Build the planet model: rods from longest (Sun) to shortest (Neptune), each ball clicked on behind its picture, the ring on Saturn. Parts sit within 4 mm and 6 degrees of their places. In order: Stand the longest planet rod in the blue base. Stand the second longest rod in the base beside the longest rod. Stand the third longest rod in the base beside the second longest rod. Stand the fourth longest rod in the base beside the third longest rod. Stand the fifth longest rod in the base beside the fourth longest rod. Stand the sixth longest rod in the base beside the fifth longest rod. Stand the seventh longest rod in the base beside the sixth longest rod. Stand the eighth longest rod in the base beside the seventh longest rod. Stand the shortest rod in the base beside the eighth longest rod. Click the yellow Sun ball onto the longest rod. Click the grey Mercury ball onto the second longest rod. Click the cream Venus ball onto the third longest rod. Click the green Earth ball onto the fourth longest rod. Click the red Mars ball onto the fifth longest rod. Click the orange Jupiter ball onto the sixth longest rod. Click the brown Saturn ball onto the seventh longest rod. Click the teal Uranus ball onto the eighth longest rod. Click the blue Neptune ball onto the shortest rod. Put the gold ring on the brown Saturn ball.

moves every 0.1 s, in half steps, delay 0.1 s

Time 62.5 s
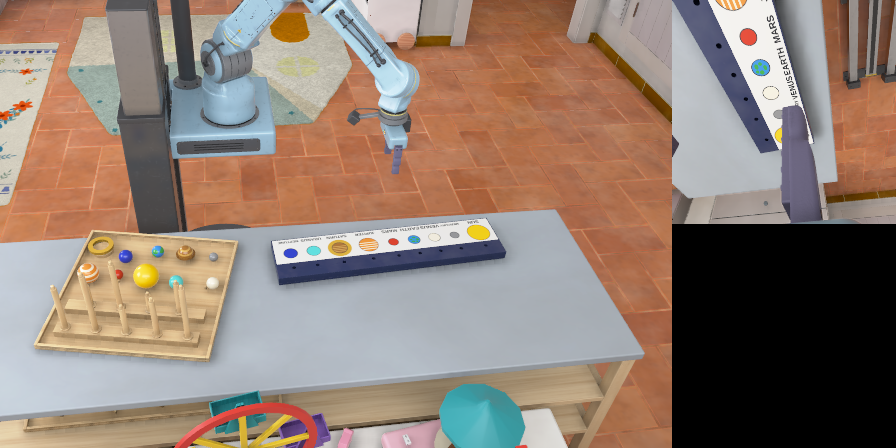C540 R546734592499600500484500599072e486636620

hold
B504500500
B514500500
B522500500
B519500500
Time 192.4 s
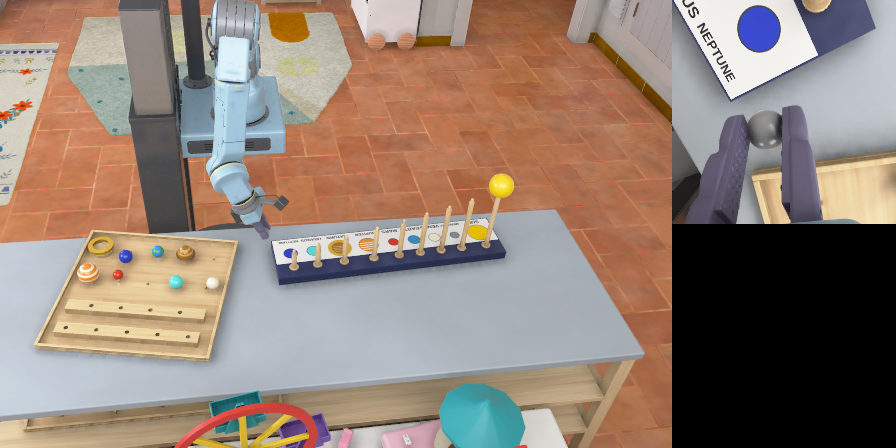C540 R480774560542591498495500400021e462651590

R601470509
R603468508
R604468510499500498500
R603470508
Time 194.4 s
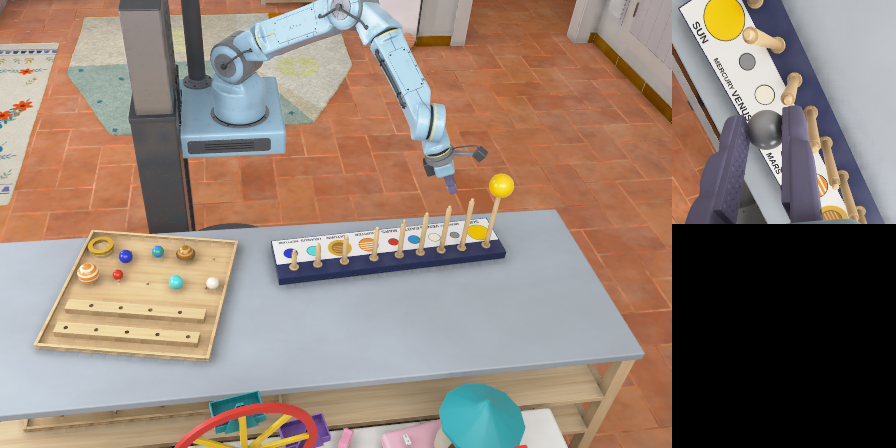C540 R590743570542591498495500400021e523660628

R548518503
R524514500
hold
hold
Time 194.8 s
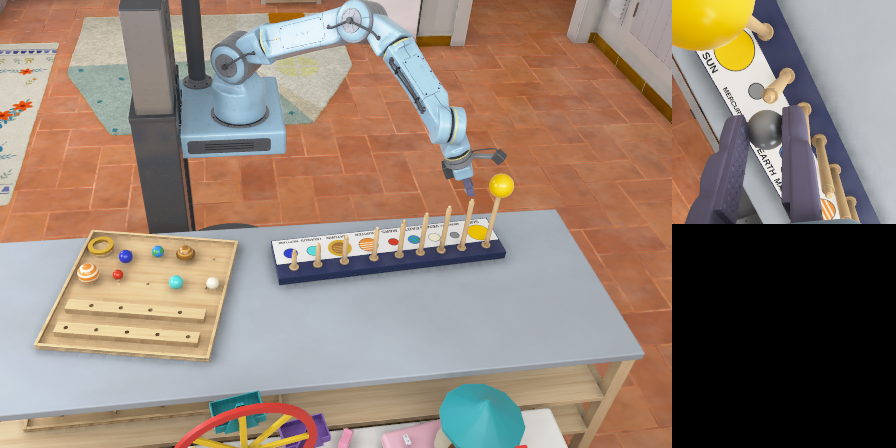C540 R597745571542591498495500400021e527666628

hold
R513512502
R524524503
R520526501
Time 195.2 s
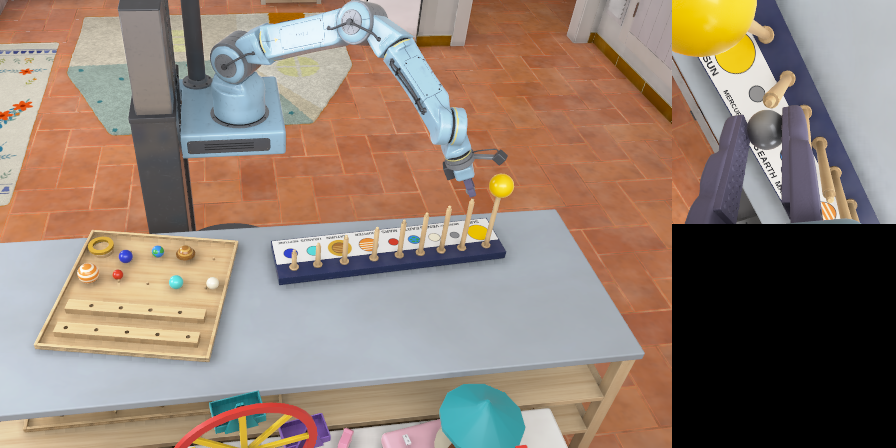C540 R600748571542591498495500400021e528669628

R506518500
R497514500
R499518498
R499520498
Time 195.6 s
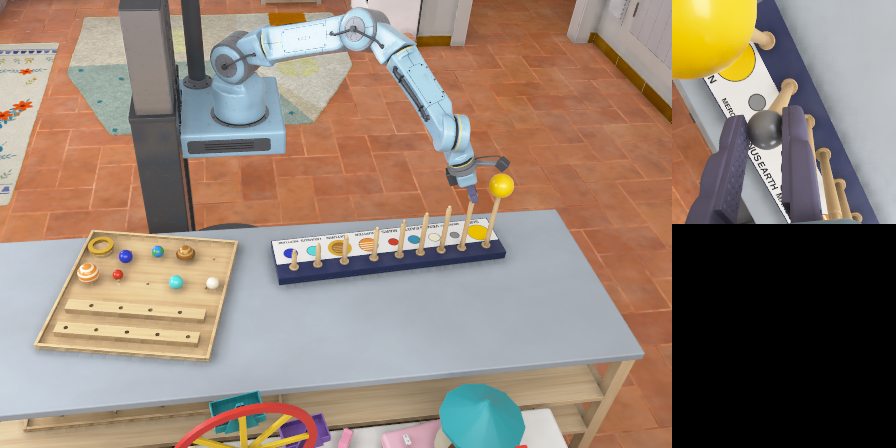C540 R600752571542591498495500400021e529671627

R500522500
R498522501
R500526500
R500522500
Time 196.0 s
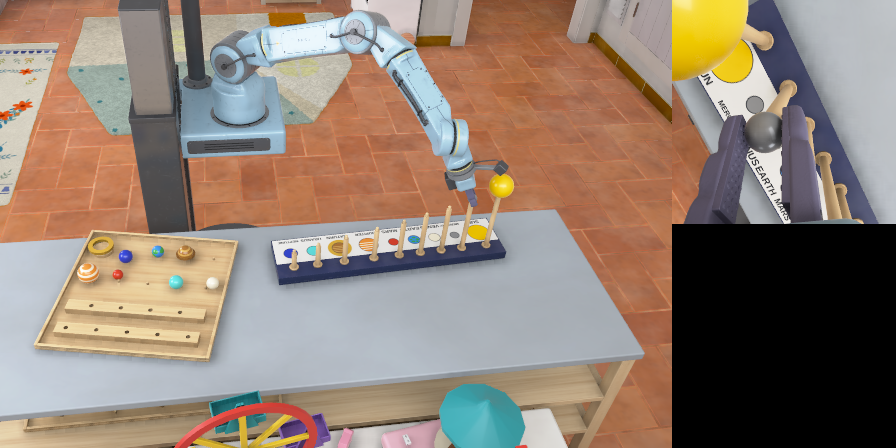C540 R600754571543590498495500400022e530672627

hold
hold
hold
R500506500
R500500500500500503510
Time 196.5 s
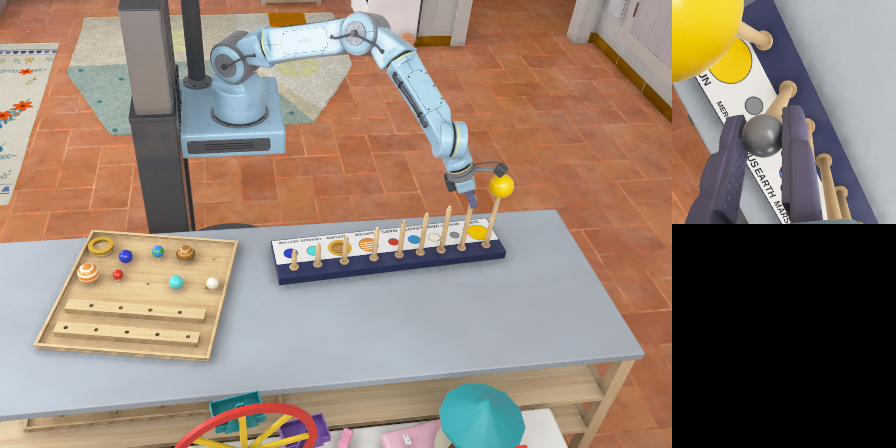C540 R600755571543590498495500400021e530673627

hold
hold
hold
R500496500500498503500
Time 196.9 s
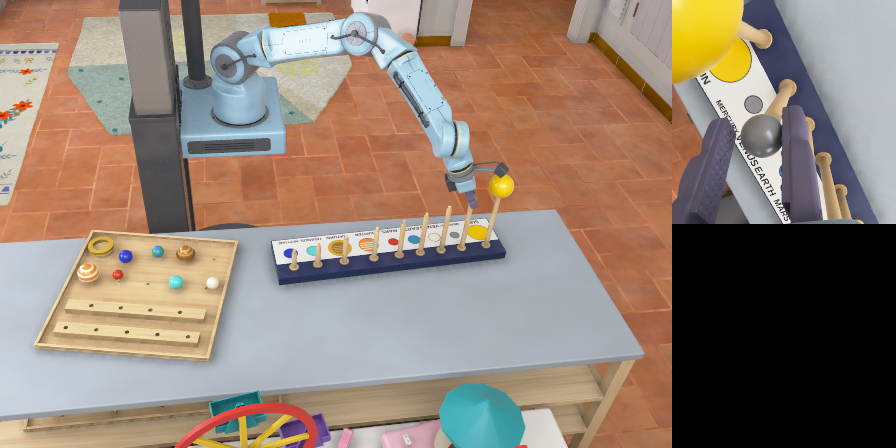C540 R600755571542591498495500400032e530673627

R496484498502498514500
R492472497501500528500
R494468502502500536500
R498474513502500538500
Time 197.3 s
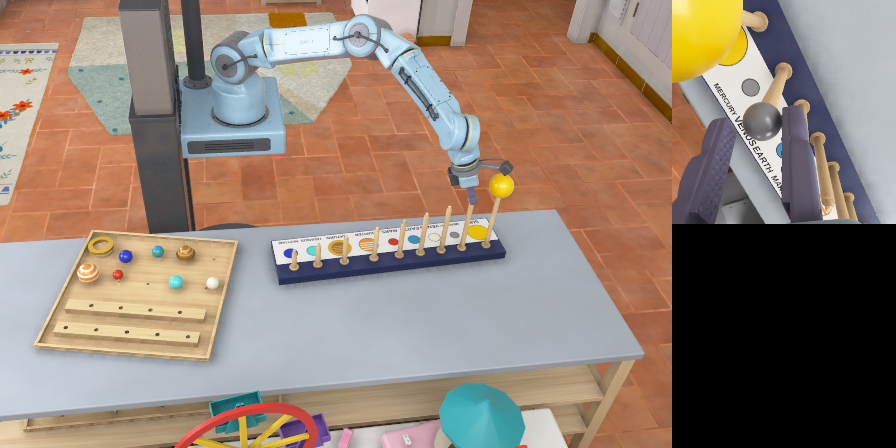C540 R599749571525597499496500400032e533677628

R500488521502500538500
R503500527502500536500
R502516520501500523500
R498528507
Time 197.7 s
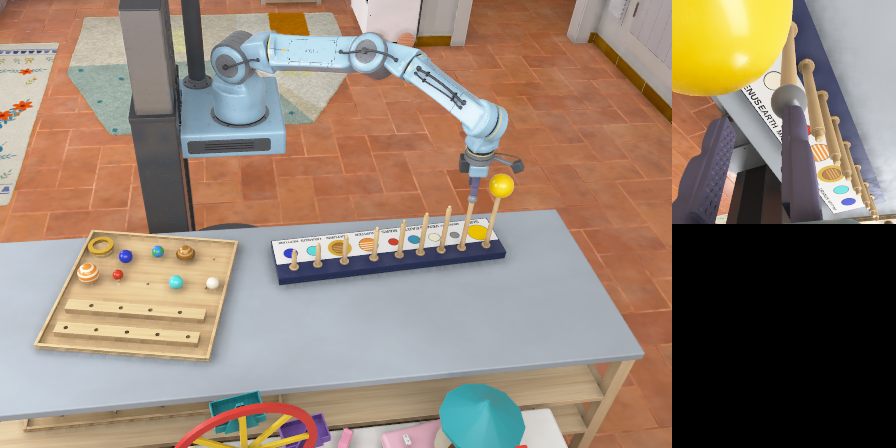C540 R599749575502600500496500400032e536689627

R498538501
R500554500
R500560500
R498556501
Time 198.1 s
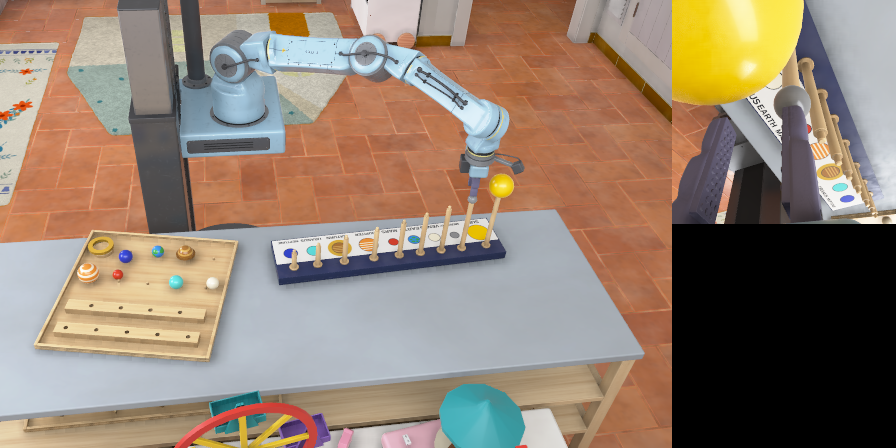C540 R599749575503600498496498400032e536689627

R498528501
R498498501
R500492500
R500492500
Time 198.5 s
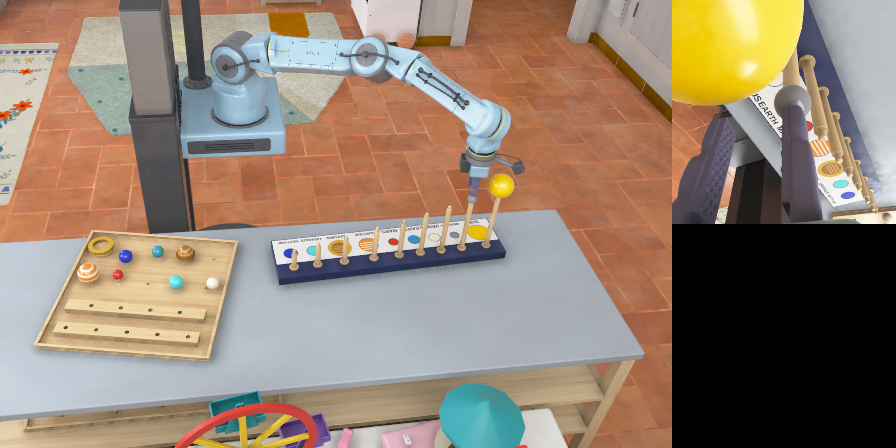C540 R599748575501600499496500400032e536689627

hold
R500498500
hold
hold
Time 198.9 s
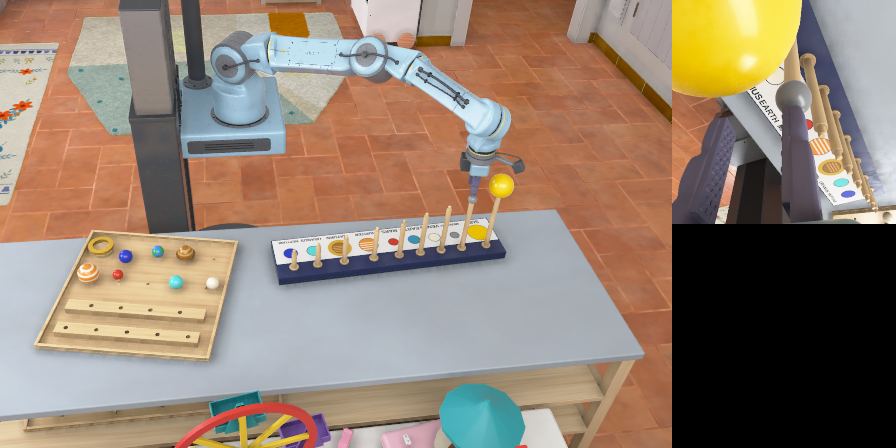C540 R599748575501600500496500400032e536689627

hold
hold
hold
hold
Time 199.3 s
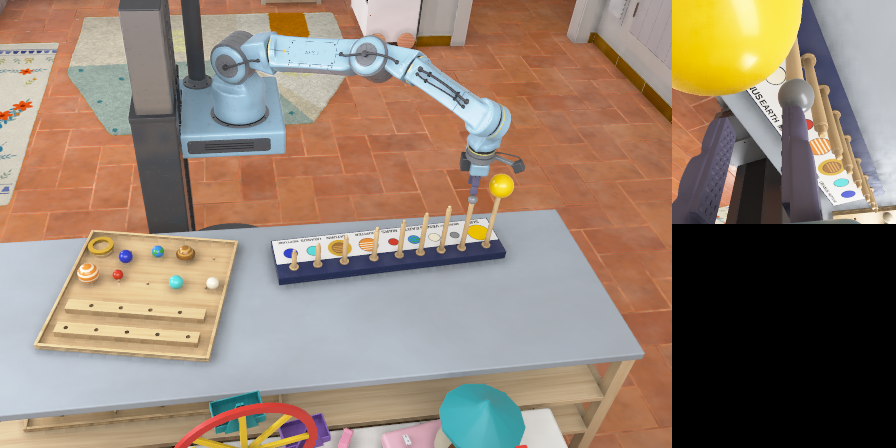C540 R599748575502600500496500400032e536689627

hold
hold
R500498500500500497500
R503492497498500486500
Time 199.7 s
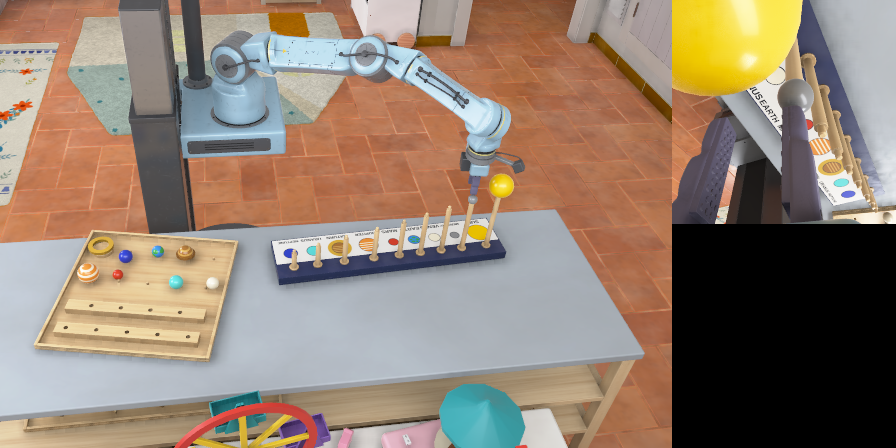C540 R599747575502600500496500400032e536688627

R503484497497500473511
R488478495498500467500
R468476488498500467500
R449484484499500469500
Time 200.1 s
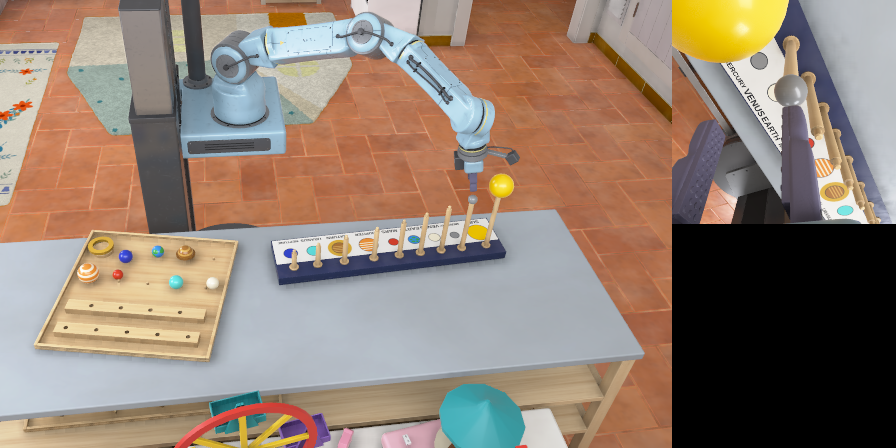C540 R597744574521598499496500400043e533676631

R433500479500500470500
R418512474499502474500
R408518474498502486500
R400522474500500494500
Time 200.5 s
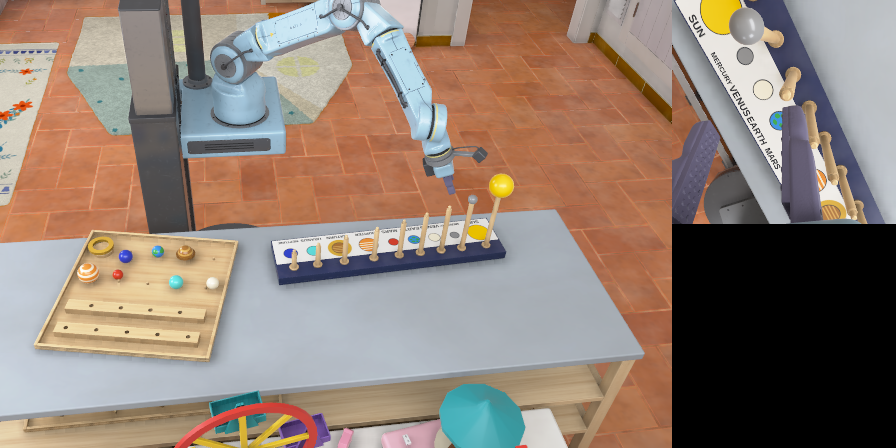C540 R580745569542591498495500400043e519655627

R400524471
R400524471
R398524472
R398526472
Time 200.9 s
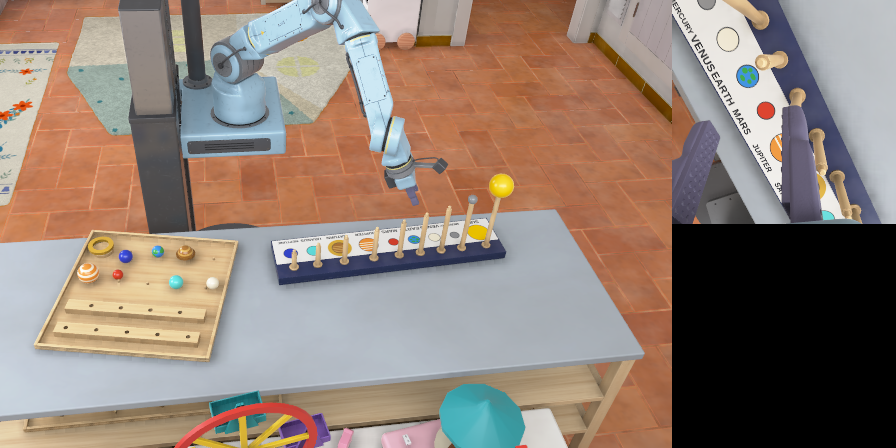C540 R560749563542591498496500400043e511651620

R401524472e445488455
R401524472
R397524471
R401524472
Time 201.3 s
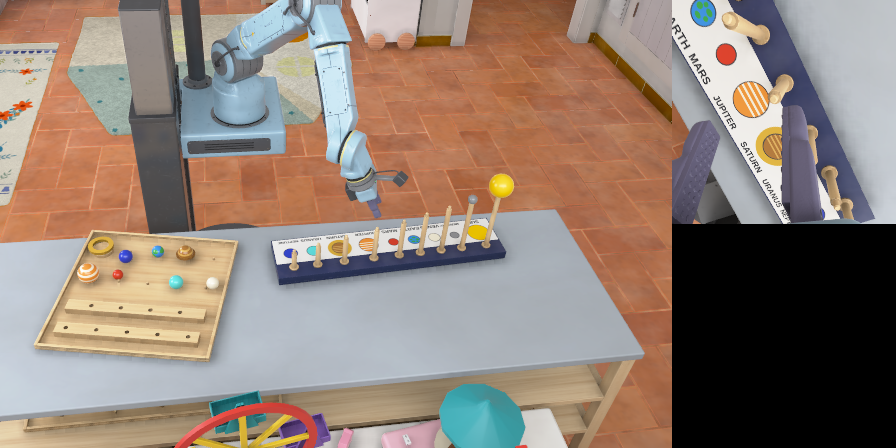C540 R538755557542591498496500400043e499648611

R401522472
R398524472
R400524474
R398524472
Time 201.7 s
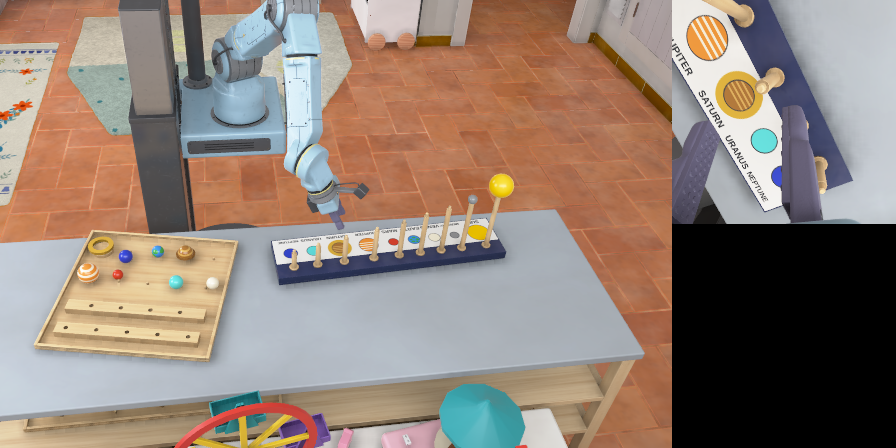C540 R514760550543590498496500400043e484649600

R401524472
R398524472
R401524472498500501500
R401524472e440518468
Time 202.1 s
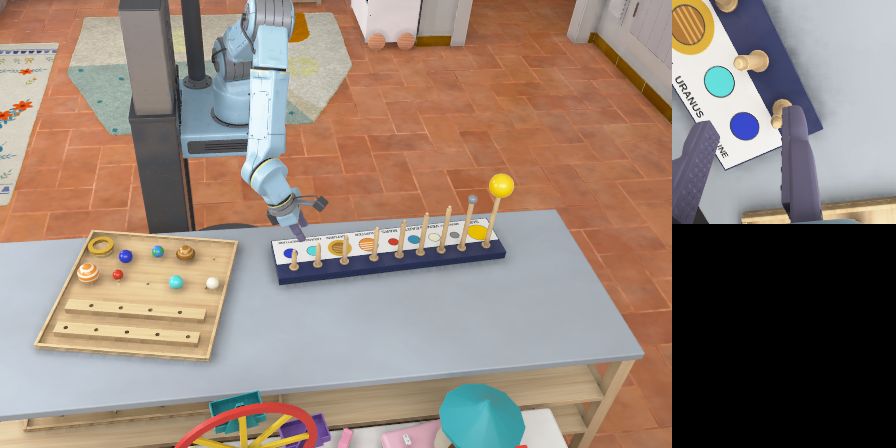C540 R492765544543590498496500400043e472652592

R398524472e436522466
R398522472e440524471
R401524472e442528471
R400524474e441530472
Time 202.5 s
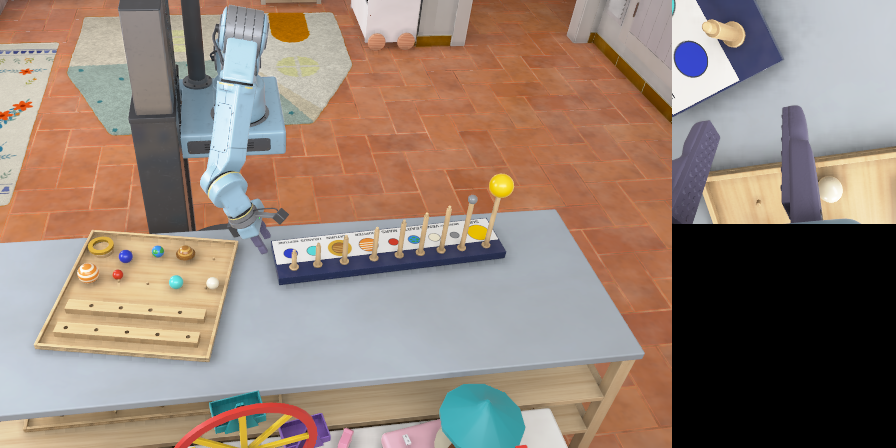C540 R470770538542591498496500400043e459658585

R398524472e439532473
R401526472e441536475
R411528474e446540478
R425534478e453542480
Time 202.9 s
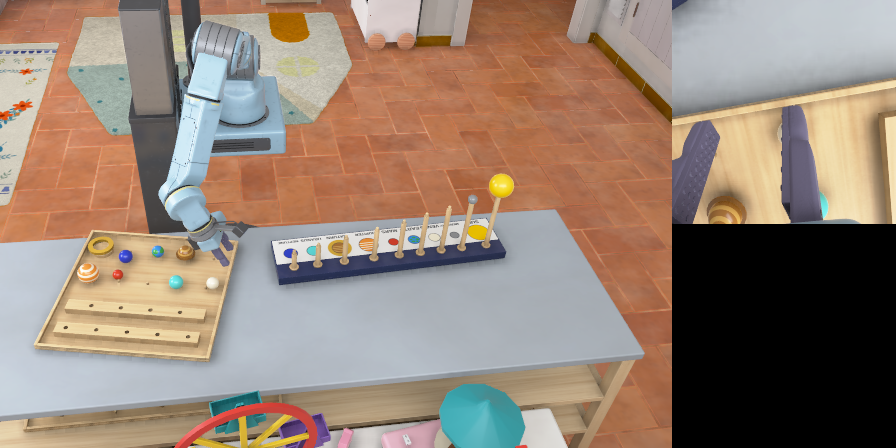C540 R451775532542591498496500400043e449663580

R451538487e467540481
R475534493e482530486
R492518497e492516494
R499506498e499504498
